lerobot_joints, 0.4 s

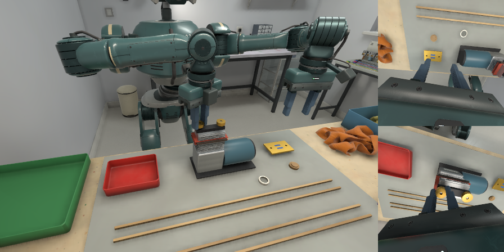R joints 98 9 -86 83 -82 96 -132, 452 24 995, -1 1 -100, -45 89 1, 23. L joints 104 55 -91 92 98 -100 -151, 484 313 1017, 0 1 -100, -14 -99 -1, 50. Torso joints 348. Base. Camera 869 -106 1279, -81 19 -56, 23 97 0
{"right_j1.pos": 98.3, "right_j2.pos": 9.4, "right_j3.pos": -86.2, "right_j4.pos": 83.2, "right_j5.pos": -81.7, "right_j6.pos": 95.8, "right_j7.pos": -132.3, "right_grip.pos": 21, "left_j1.pos": 104.1, "left_j2.pos": 55.3, "left_j3.pos": -91.2, "left_j4.pos": 91.7, "left_j5.pos": 98.0, "left_j6.pos": -100.3, "left_j7.pos": -150.8, "left_grip.pos": 46, "t1.pos": 347.6, "forward.pos": 0.0, "left.pos": 0.0, "turn_left.pos": 0.0}

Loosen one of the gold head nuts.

{"right_j1.pos": 96.9, "right_j2.pos": 9.5, "right_j3.pos": -84.7, "right_j4.pos": 83.1, "right_j5.pos": -83.2, "right_j6.pos": 96.8, "right_j7.pos": -167.8, "right_grip.pos": 13, "left_j1.pos": 104.1, "left_j2.pos": 55.2, "left_j3.pos": -91.2, "left_j4.pos": 91.5, "left_j5.pos": 98.0, "left_j6.pos": -100.3, "left_j7.pos": -150.9, "left_grip.pos": 46, "t1.pos": 347.6, "forward.pos": -0.1, "left.pos": 0.0, "turn_left.pos": 0.0}
